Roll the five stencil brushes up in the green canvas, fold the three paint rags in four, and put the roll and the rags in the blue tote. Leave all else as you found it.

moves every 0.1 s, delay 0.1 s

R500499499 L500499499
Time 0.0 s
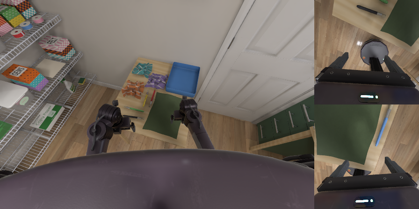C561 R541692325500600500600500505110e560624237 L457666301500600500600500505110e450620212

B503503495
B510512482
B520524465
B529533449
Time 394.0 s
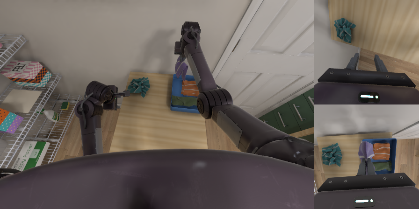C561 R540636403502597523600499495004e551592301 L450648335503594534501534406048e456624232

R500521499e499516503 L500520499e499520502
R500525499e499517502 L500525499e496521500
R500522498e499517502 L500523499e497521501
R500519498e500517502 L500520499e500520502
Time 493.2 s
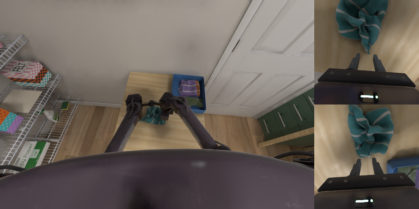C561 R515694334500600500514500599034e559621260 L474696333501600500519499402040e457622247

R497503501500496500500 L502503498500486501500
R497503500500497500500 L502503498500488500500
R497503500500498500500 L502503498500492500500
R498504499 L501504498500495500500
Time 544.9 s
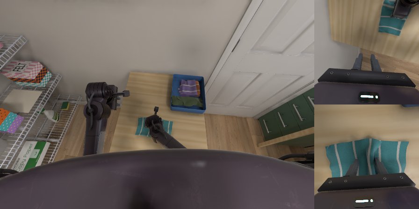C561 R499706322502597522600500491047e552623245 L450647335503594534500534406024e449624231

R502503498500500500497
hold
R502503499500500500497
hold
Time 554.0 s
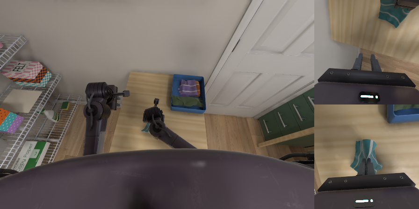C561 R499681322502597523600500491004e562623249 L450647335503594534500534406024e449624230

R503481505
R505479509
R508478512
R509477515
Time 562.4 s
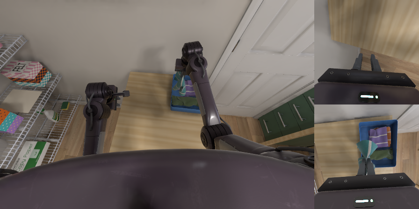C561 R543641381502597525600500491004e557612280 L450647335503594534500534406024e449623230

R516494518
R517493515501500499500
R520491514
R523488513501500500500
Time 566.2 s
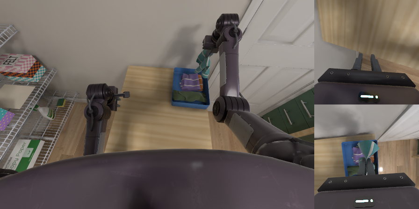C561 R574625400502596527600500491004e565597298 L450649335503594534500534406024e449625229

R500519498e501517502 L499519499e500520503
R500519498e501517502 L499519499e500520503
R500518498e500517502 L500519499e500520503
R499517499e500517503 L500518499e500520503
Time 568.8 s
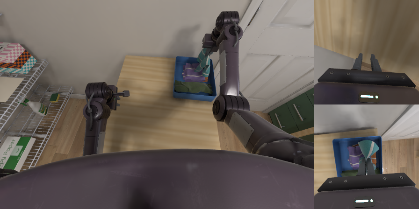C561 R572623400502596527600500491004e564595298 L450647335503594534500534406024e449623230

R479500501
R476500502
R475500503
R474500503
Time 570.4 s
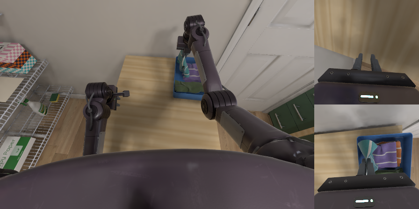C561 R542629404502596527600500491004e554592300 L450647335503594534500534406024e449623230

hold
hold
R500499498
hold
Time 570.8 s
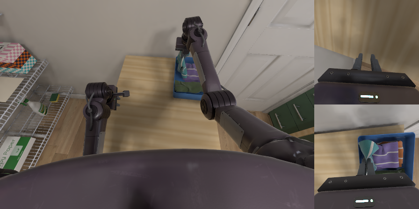C561 R541630404502596527600500491004e554593300 L450647335503594534500534406024e449623230

hold
hold
hold
hold
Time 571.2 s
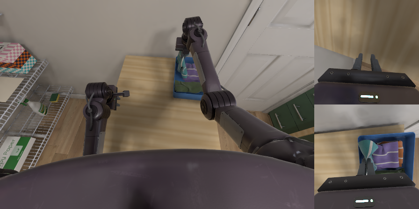C561 R541630404502596527600500491004e554593300 L450647335503594534500534406024e449623230

hold
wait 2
R502500499
R504501499500499501500
R506503499500499502500
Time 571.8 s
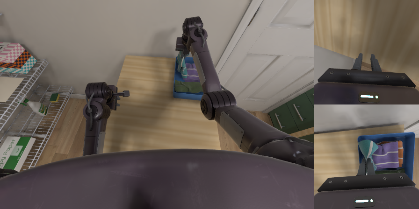C561 R542630404502596527600501492004e554593300 L450647335503594534500534406024e449623230

R508504498500499502500
R510504498500500502500
R510505498500500503500
R511506498499499503500
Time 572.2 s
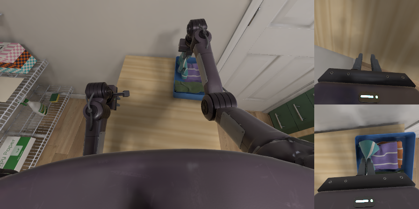C561 R546633404497596526600505492004e555594300 L450647335503594534500534406024e449623230

R511506498499499503500
R511505499500499504500
R512507498500499504500
R513508497500500504500
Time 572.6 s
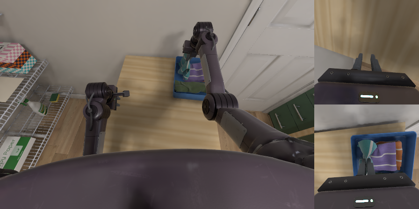C561 R550636404492596526599510494004e556594299 L450647335503594534500534406024e449623230

R514508497500500504500
R514508498500499505500
R514509498500499505500
R513508498500500504500
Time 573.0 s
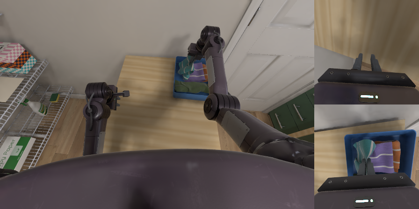C561 R557641403484595525598518494004e557595299 L450647335503594534500534406024e449623230

R513508497500500504500
R513508497500499504500
R513509497500499504500
R513509498500499503500
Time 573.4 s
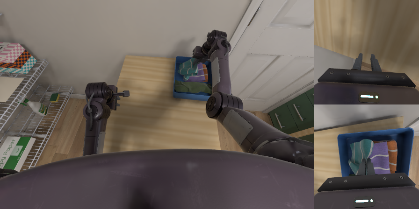C561 R563645403478594525597524495004e560594299 L450647335503594534500534406024e449623230

R513510497500499503500
R513509497500499504500
R513509497500500504500
R512507498500500503500
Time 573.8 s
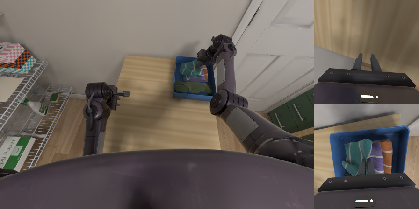C561 R569649402474593524596528496004e563593300 L450647335503594534500534406024e449623230

R509506498500499502500
R506504498
R504502498500500501500
R501500498
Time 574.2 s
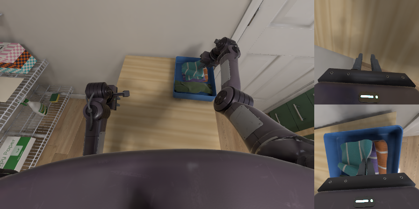C561 R572652402471593524595531497004e566591301 L450647335503594534500534406024e449623230

R500499498
hold
hold
R500500498
R500501498500500501500
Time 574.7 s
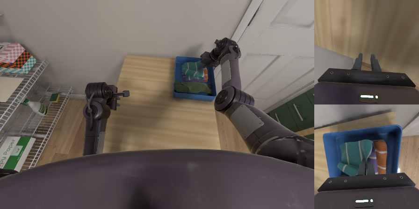C561 R572652402471593524595531497004e566591301 L450647335503594534500534406024e449623230

R501502498500499502500
R502502498501499502500
R502502498
R501502498500500501500
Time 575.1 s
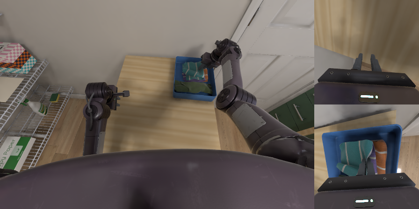C561 R573653402469592524594533498004e567590302 L450647335503594534500534406024e449623230

hold
R500499498
hold
hold
hold
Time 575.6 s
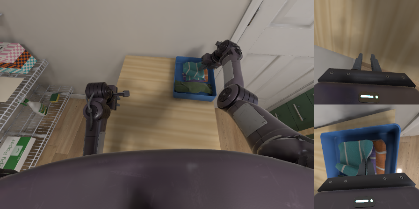C561 R573654402468592524594533498004e568589302 L450647335503594534500534406024e449623230

hold
R499498498500500500518
hold
hold
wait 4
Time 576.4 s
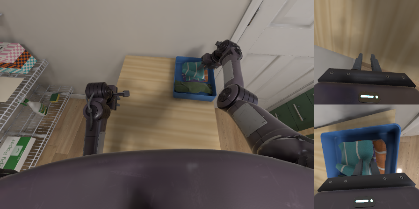C561 R573654402468592524594534498022e568589302 L450647335503594534500534406024e449623230

hold
R500497498
hold
R501496498
R503495498
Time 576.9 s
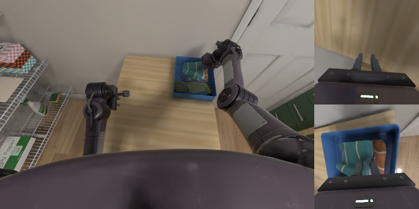C561 R573654402468592524594534498022e568589302 L450647335503594534500534406024e449623230

R505492498
R508490497
R509488497500500499500
R509487497500500498500
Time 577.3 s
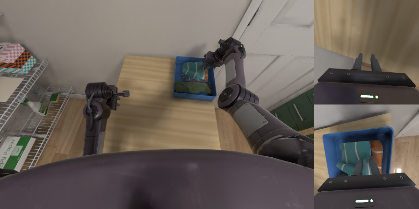C561 R577650402468592524594533498022e569589302 L450647335503594534500534406024e449623230

R506484497500501496500
R503481496499502494500
R499478495499502492500
R498476493499502490500
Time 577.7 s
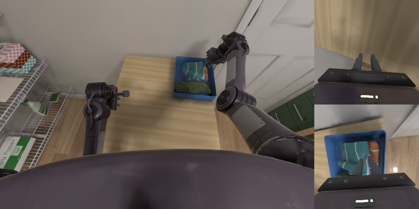C561 R579642401477594524597525495022e566592300 L450647335503594534500534406024e449623230

R497475491499502489500
R495476489499502490500
R492480489499502493500
R492485491500501495500
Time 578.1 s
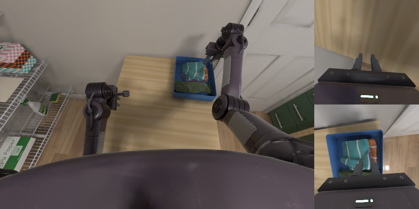C561 R577632397492597523599511492022e564597297 L450647335503594534500534406024e449623230

R495490494500500496500
R498496496
hold
R500499499
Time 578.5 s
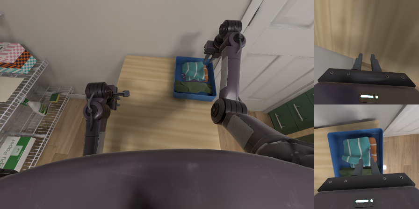C561 R576630395495597523599507492022e564598296 L450647335503594534500534406024e449623230

hold
hold
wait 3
Re504495504
R500499499500501500493
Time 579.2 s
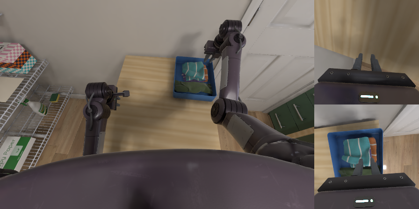C561 R576630395495597523599507491022e565598296 L450647335503594534500534406024e449623230

R498500499
R493501499
R487503500501499499500
R482505501502499499494
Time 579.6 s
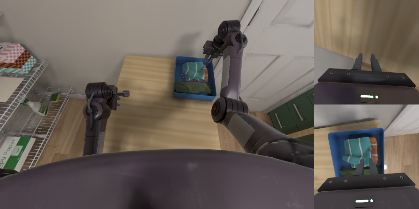C561 R573631396496597523599507491015e564598296 L450647335503594534500534406024e449623230

R478508501502499499500
R476509502501500498497
R476510502501500498500
R477510501
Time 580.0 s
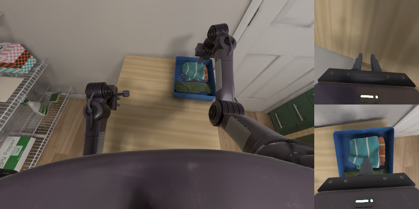C561 R562636397498597525600504492000e562600295 L450647335503594534500534406024e449623230

R478511501501500499500
R480511501501500498500
R482513501500500498500
R483515501500501498500e501494505
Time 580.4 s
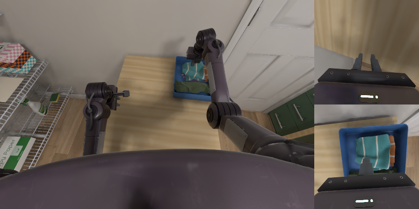C561 R553642398501597525600502492000e560600294 L450647335503594534500534406024e449624230

R486515501e501495505
R492514500500500499500
R496513499
R499512499
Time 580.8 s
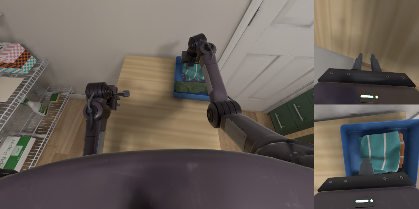C561 R550648398502597525600500491000e561599295 L450647335503594534500534406024e449623230

R500511498
R499510498
R499508497
R500505497
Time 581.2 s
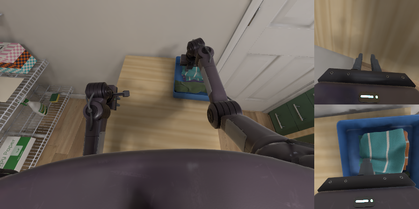C561 R550653398502597525600500491000e561600295 L450647335503594534500534406024e449623230

R500502495
R500501493
R500501491
R500501490
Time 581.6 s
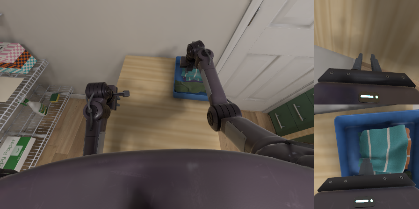C561 R550654395502597526600500491000e561602292 L450647335503594534500534406024e449623230

R499500490
R499500490
R499500491
R500500491
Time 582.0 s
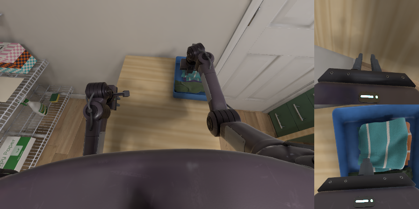C561 R550654392502597525600500491000e561606289 L450647335503594534500534406024e449623230

R500500491
R500500491
R500498492
R501497493
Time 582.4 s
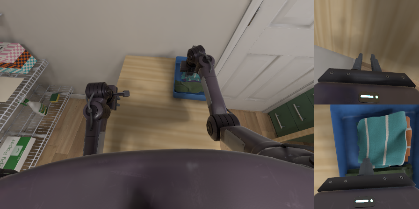C561 R550654388502597525600500491000e561608286 L450647335503594534500534406024e449623230

R502492494
R504485494
R505482495
R507481496
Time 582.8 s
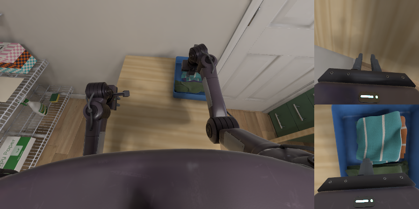C561 R551649386502597526600500492000e561609284 L450647335503594534500534406024e449623230

R511480498
R515479499
R520479500
R524479500499500500500
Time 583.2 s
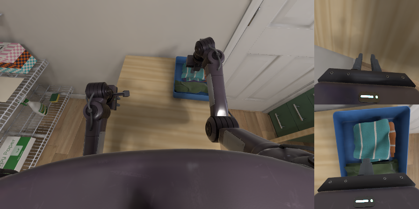C561 R558641386502597526600500492000e561608285 L450647335503594534500534406024e449623230

R525479500
R524481500499500500500
R520485500
R514489500
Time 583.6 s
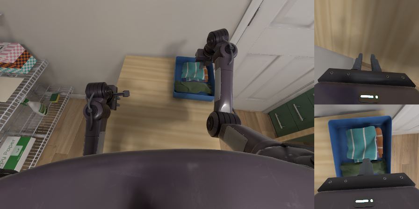C561 R569632387502597524600500492000e562606288 L450647335503594534500534406024e449623230

R507494499
R502497499
hold
hold
hold
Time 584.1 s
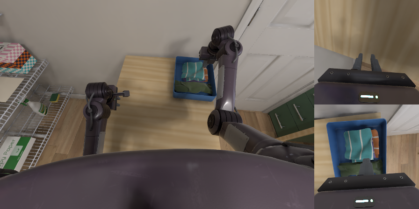C561 R570631387502597524600500492000e562605289 L450647335503594534500534406024e449623230

R500495499e501494503 L500496499e500497502
R500490499e501488503 L500490499e500491502
R499484499e501482502 L500484499e500484502
R499479499e501478502 L499479499e500480503
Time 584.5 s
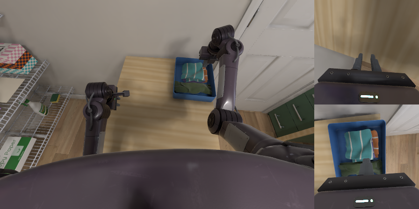C561 R570631387502597524600500491000e562606289 L450647335503594534500534406024e449625230

R500474499e501477503 L499475499e500479504
R500473499e500477503 L500474499e500480504
R500477499e501478502 L500477499e500480503
R500479499e501478501 L500479499e500480503
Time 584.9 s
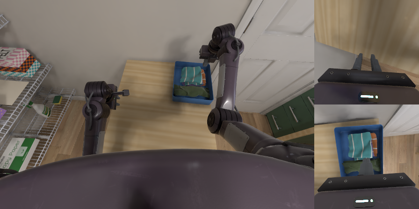C561 R570630387502597524600500492000e562605290 L450645335503594534500534406024e449624230

R500480498e501478501 L500480499e500480502
R499479498e501478502 L500479499e500480502
R499478499e501478502 L500479499e501480503
R500478499e501478502 L499479499e501480503
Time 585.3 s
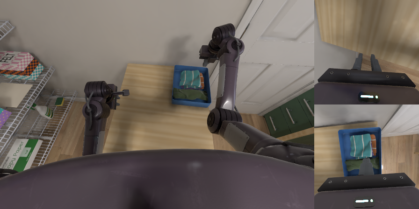C561 R570630387502597524600500491000e562605290 L450645335503594534500534406024e449624230

R500479499e502478501 L499480499e500480502
R500480499e502478501 L500480499e500479502
R500480498e502478501 L500480499e500479502
R500478498e501478502 L500479499e500479502
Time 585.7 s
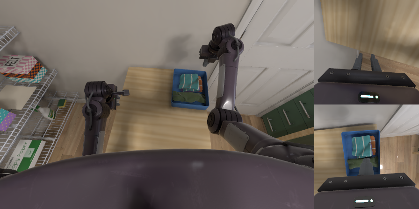C561 R570630387502597524600500492000e562605290 L450646335503594534500534406024e449624230

R499479499e501478502 L500479498e500480502
R499479499e501478502 L500480498e500480502
R500482499e502479501 L499483499e501480502
R500487499e503482500 L499488499e501482501
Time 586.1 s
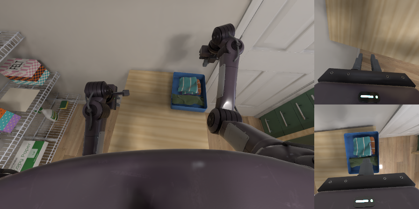C561 R570631387502597524600500492000e562606290 L450647335503594534500534406024e449625230

L500494499
hold
hold
hold
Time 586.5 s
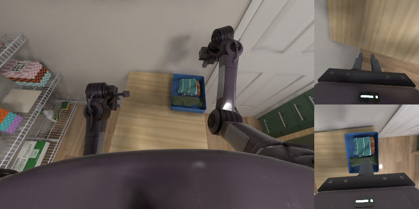C561 R570632387502597524600500491000e562605289 L450647335503594534500534406024e449623229

hold
hold
hold
Re501495505
hold
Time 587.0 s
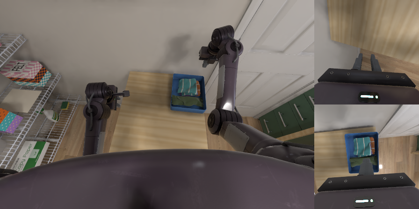C561 R570631387502597524600500491000e562605290 L450647335503594534500534406024e449624229

Re502492508
hold
R500498498500500500540e503492507 L500499499500500500540
R501499496500500500540e502495505 L499499498500500500540
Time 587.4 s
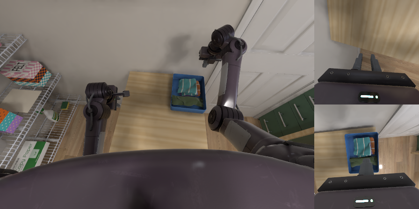C561 R570632387502597524600500492000e562603292 L450647335503594534500534406024e449623229

R504498494501500500540 L498499497500500500540
R506499491501500500540 L498498496501500500540
R508499488501500500540 L497498495501500500540
R511500486502500500540 L497498494501500500529
